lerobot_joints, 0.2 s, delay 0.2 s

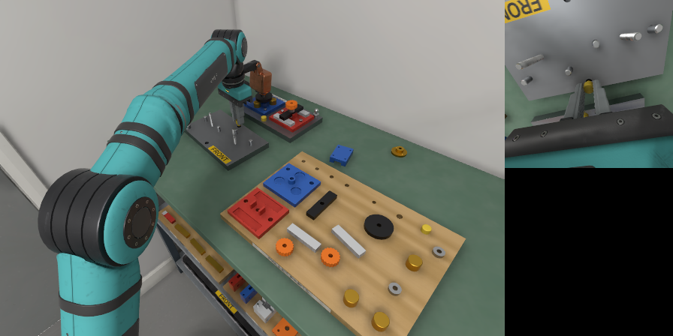R joints -40 29 64 0 87 37, 741 562 47, 0 0 -100, -5 100 0, 16. Camera 359 -126 560, 38 63 -68, 81 -58 -8
{"j1.pos": -39.5, "j2.pos": 29.1, "j3.pos": 63.7, "j4.pos": 0.0, "j5.pos": 87.0, "j6.pos": 36.6, "grip.pos": 15}

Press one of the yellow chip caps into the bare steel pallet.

{"j1.pos": -39.5, "j2.pos": 29.0, "j3.pos": 64.6, "j4.pos": 0.0, "j5.pos": 86.2, "j6.pos": 36.6, "grip.pos": 0}
